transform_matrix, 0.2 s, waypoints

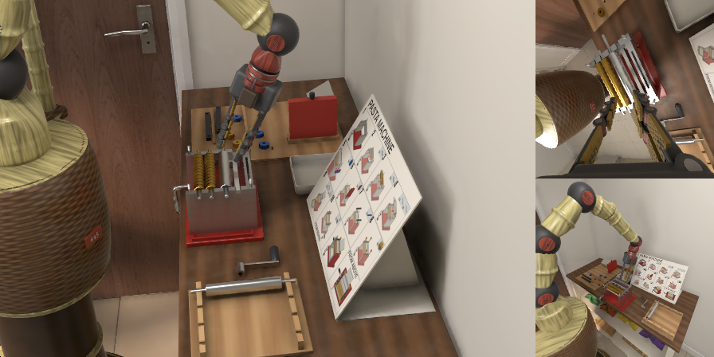R 477 175 203, -39 -7 -92, 92 4 -40, 32. Base. Camera 1177 -1131 1026, -37 77 -52, 91 40 -5
matrix: -0.065 0.917 -0.394 0.477 0.997 0.042 -0.066 0.175 -0.044 -0.397 -0.917 0.203; gripper: 0.032
base: 0.000 0.000 0.000

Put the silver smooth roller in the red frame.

matrix: 0.092 0.923 -0.374 0.493 0.994 -0.107 -0.018 0.138 -0.056 -0.370 -0.927 0.193
base: 0.000 0.001 0.000
